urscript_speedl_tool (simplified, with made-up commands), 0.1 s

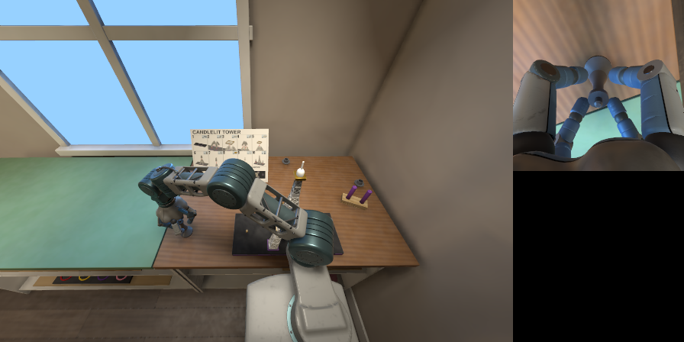R -320 671 355, 0 100 0, -94 0 -34, 45, tips 0 -32 158, 32 0 157, 0 32 157, -32 0 157. Base. Head 0 45. Camera 754, 0 71 71, 100 0 0

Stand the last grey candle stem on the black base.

speedl(in_tool([0.000, 0.000, 0.000, 0.00, 0.00, 0.00]), a=5)
rq_move(202)
set_thumb([0.000, 0.060, 0.000])
set_index([-0.056, 0.000, 0.000])
set_middle([0.000, -0.056, 0.000])
set_ring([0.055, 0.000, 0.000])
set_base([0.000, 0.000, 0.00])
set_head([0.00, 0.00])
